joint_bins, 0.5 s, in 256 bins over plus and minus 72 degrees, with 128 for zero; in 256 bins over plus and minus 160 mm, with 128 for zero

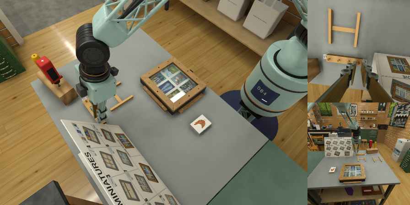R joints 22 45 84 6 40 -26, 921 -331 885, 20 0 -98, 0 100 0, 18. Torso joints 29. Base. Camera 972 73 1583, -32 -39 -86, -78 62 1

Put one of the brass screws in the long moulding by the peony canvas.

128 130 129 130 125 126 22 128 128 128 128
